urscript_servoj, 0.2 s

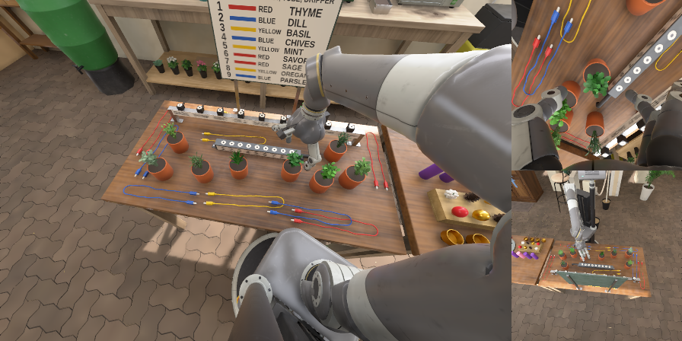R joints -23 1 19 116 -21 75 -39, 370 275 178, 0 0 -100, 50 86 0, 105, tips 0 -65 176, 30 125 157, 0 63 178, -30 121 161. Torso joints 562. Base. Head 35 61. Camera -6 194 673, 40 28 -87, 57 -82 0
servoj([-0.4009, 0.0133, 0.3292, 2.0187, -0.3735, 1.3081, -0.6744])
rq_move(79)
set_thumb([0.000, -0.065, 0.176])
set_index([0.030, 0.125, 0.157])
set_middle([0.000, 0.063, 0.178])
set_ring([-0.030, 0.121, 0.161])
set_torso([0.562])
set_base([0.000, 0.000, 0.0000])
set_head([0.6124, 1.0613])

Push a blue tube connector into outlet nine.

servoj([-0.4041, 0.0508, 0.3322, 2.0719, -0.3507, 1.1990, -0.6240])
rq_move(78)
set_thumb([0.000, -0.066, 0.176])
set_middle([0.000, 0.063, 0.179])
set_ring([-0.030, 0.125, 0.156])
